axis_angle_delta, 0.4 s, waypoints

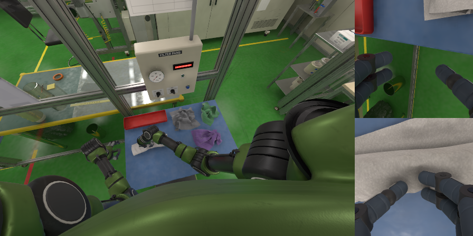R 388 147 858, 0 0 -100, 1 -100 0, 14, tips 0 -16 146, 12 14 146, -12 15 147. L 398 348 912, 47 -14 -87, -88 0 -47, 51, tips 0 35 145, 12 -33 146, -12 -33 146. Base. Camera 95 -14 1773, 45 -11 -88, -23 -97 0

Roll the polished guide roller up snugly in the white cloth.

right position: -1.9 -0.1 -0.2; rotation: -0.69 0.72 0.03 0.2; gripper: 1.5; thumb: 0.0 -0.1 0.0; index: 0.0 0.1 0.1; middle: 0.0 0.0 0.0
left position: 0.0 0.0 0.0; gripper: 5.2; thumb: 0.0 0.0 0.0; index: 0.0 -0.1 0.0; middle: 0.0 0.0 0.0
base: 0.0 0.0 0.0
